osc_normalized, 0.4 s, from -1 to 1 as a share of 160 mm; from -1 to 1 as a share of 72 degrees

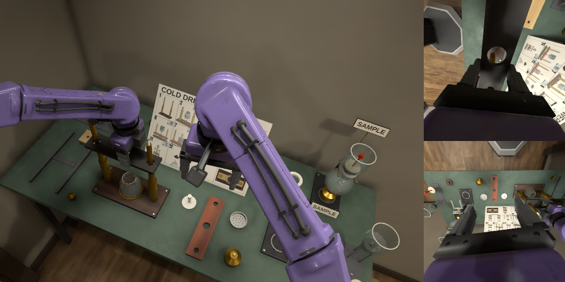R 433 -158 1204, 0 0 -100, -18 98 0, 86. L 546 109 961, 0 0 -100, 100 0 0, 57. Base. Camera 124 -225 1729, 59 14 -79, 36 -93 11

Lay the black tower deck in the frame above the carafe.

[0.000, 0.000, 0.000, 0.000, 0.000, 0.000, -0.82, 0.003, -0.001, -0.122, 0.000, 0.000, 0.000, 0.02, 0.000, 0.000, 0.000]
